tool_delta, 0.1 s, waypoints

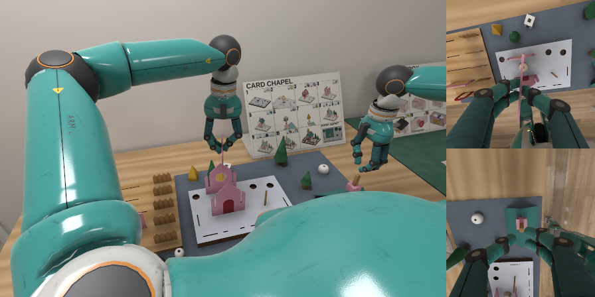R 377 440 538, 0 100 1, 23 1 -97, 13, tips 0 -16 146, 12 14 147, -12 15 147. L -12 370 536, -4 100 -1, 100 4 2, 0, tips 0 8 145, 12 -7 147, -12 -7 146. Base. Camera 1429, -1 58 82, 100 3 0

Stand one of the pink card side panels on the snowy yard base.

R499500500500500501499t500501500i500499499m500500500 L503518504500500493500t500486493i500512495m500511495 B499500500
